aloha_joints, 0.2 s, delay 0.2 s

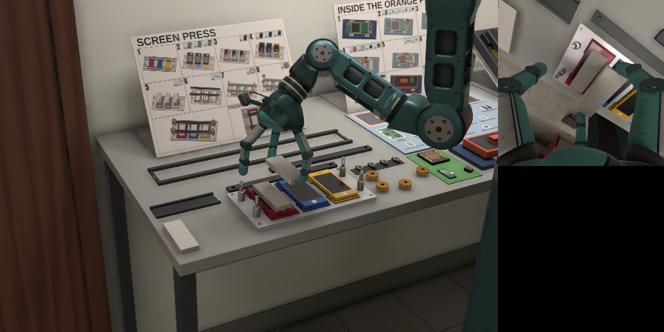R joints 4 -13 129 39 -84 131, 358 66 962, 11 12 -99, -61 -77 -16, 118, tips 0 -67 153, 58 34 152, -59 34 152. Torso joints 802. Base. Camera -69 1199 1596, 35 -82 -46, -92 -39 1
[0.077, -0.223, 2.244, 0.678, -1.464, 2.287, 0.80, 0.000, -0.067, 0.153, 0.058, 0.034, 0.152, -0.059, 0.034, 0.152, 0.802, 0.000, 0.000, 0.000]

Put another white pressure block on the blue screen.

[0.273, -0.309, 2.152, 0.765, -1.439, 2.060, 0.70, 0.000, -0.066, 0.152, 0.055, 0.032, 0.153, -0.054, 0.031, 0.153, 0.802, 0.000, 0.000, 0.000]
